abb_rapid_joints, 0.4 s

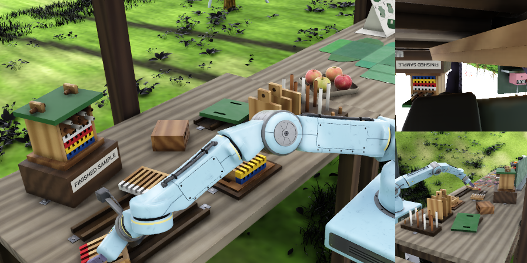R joints -57 67 25 48 -97 70 -120, 483 662 50, 74 13 -66, -30 94 -16, 71. Torso joints 471. Base. Camera -295 1087 771, 64 -60 -47, -71 -70 -8
MoveAbsJ [-57.4,66.7,24.6,48.2,-96.7,69.8,-119.6], vmax, fine, tool0;
g_MoveTo 71.2;
Set_torso [471.2];
Set_base [0.0,0.0,0.0];

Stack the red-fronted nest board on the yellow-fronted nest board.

MoveAbsJ [-53.3,63.6,27.7,57.1,-96.5,62.6,-107.9], vmax, fine, tool0;
g_MoveTo 71.3;
Set_base [0.0,-0.2,0.0];
